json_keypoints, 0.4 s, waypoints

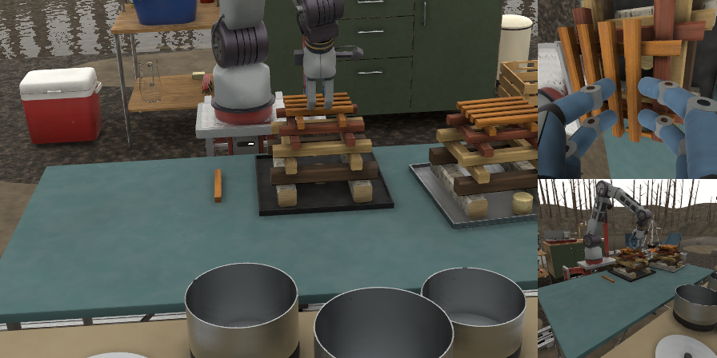R 674 169 227, -39 2 -92, 92 -3 -39, 21, tips 18 -18 146, 18 19 146, -18 18 146, -18 -19 146. Base. Camera 2272 8 820, -90 2 -44, 5 100 -4
{"arm": {"points": [720.7, 167.4, 337.5, 655.1, 170.1, 235.0, 692.9, 168.7, 219.0], "thumb": [18.4, -18.4, 146.1], "index": [18.4, 18.6, 146.2], "middle": [-18.4, 18.4, 146.2], "ring": [-18.4, -18.7, 146.5]}, "base": [0.0, 0.0, 0.000]}

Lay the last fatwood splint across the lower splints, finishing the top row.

{"arm": {"points": [705.3, 115.5, 375.9, 645.5, 133.9, 270.7, 689.2, 120.5, 254.7], "thumb": [18.4, -22.3, 146.1], "index": [18.4, 22.2, 146.1], "middle": [-18.4, 22.3, 146.2], "ring": [-18.4, -22.2, 146.5]}, "base": [0.0, 0.2, 0.000]}
